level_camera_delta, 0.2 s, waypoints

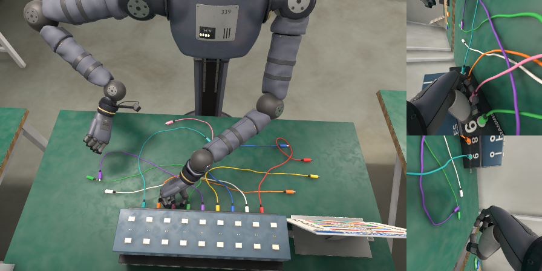R -387 849 430, -68 71 -15, 22 0 -98, 9, tips 18 30 106, 18 64 108, 7 44 74, -10 40 66, -21 39 60. L -89 924 219, 2 75 -66, 100 -8 -5, 2, tips 19 -35 106, 18 -59 107, 7 -45 62, -10 -43 56, -22 -42 51. Base. Camera 1760, 2 87 49, 100 -2 0

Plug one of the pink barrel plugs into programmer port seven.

R500501498500500500501t500501501i501499500m500500500r500500500l500500500 L502501497499500500499t501479486i505519487m500500499r500500500l500500500 B500500500
